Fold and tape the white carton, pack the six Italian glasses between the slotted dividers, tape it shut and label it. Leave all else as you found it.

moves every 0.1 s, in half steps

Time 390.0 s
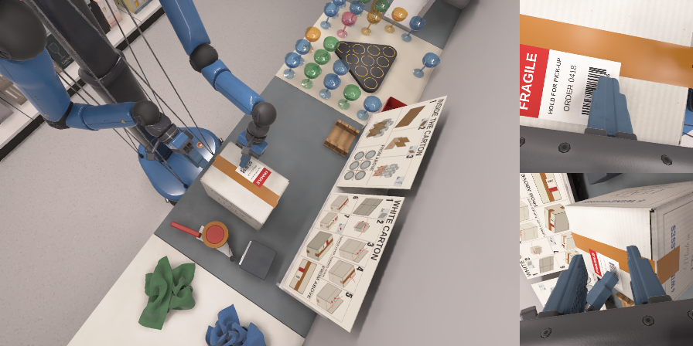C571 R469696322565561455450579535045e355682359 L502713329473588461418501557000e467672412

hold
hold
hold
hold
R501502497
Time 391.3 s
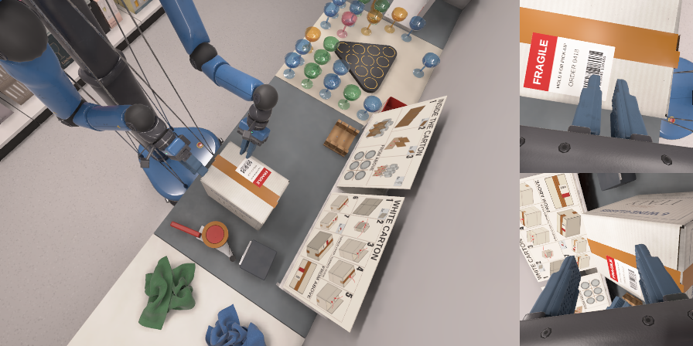C571 R469687312565562455450579535068e362684363 L505702338478587456418508557023e465675417

R498490496 L522444577487500489540
L521446575487500489540
L520452569488500491535
L512472542493500495500
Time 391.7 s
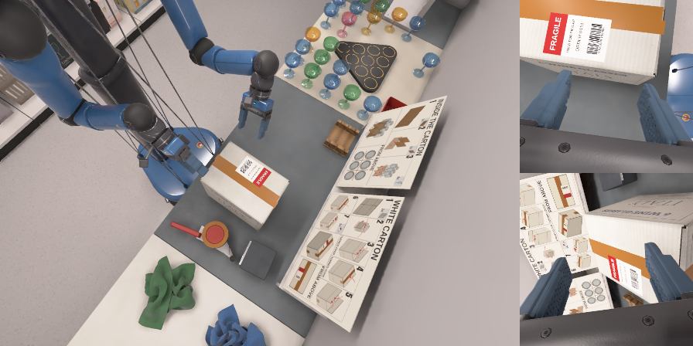C571 R469686312565561455450579535081e363685363 L509691353485584448419520555080e463680427

L505490513
hold
hold
L500500500
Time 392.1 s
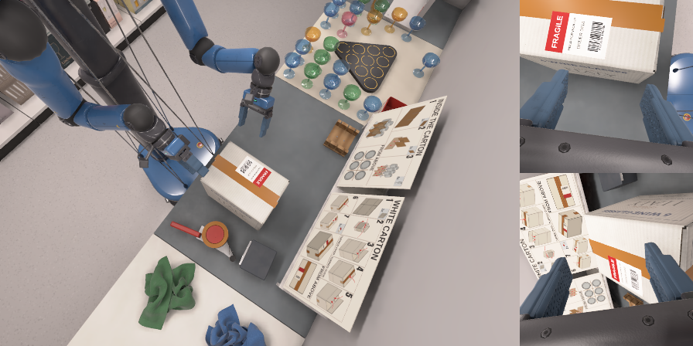C571 R469687312565561455450579535081e363685363 L509691354485584447419520555080e463680428

hold
L501500502
R499498503 L501500502
hold
hold
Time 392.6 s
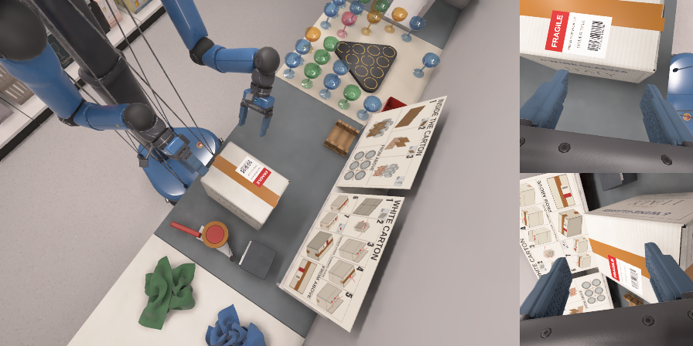C571 R469686313565561455450579535081e362685363 L509691354485584447419520555080e463680428

hold
hold
hold
hold
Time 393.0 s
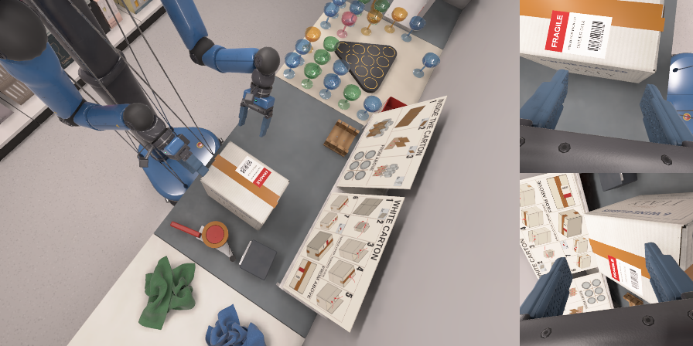C571 R469686312565561455450579535081e362685363 L509691354485584447419520555080e463680428

hold
hold
hold
hold
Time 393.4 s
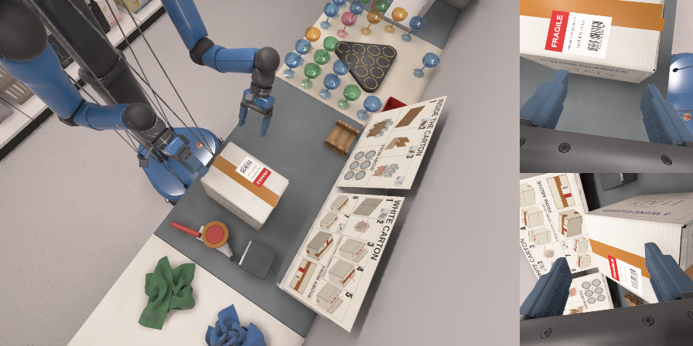C571 R469686313565561455450579535081e362685363 L509691354485584447419520555080e463680428

done
